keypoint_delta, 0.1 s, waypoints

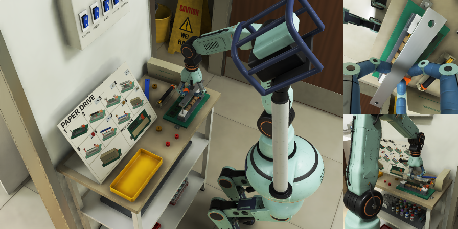R 79 1175 1251, 0 100 0, -86 0 51, 28, tips 0 -26 133, 17 11 131, -17 11 131. Base. Camera 1272, 0 72 69, 100 0 0

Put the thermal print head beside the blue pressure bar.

R500496501487499506513500490t500507496i496496497m504496497 B500500500
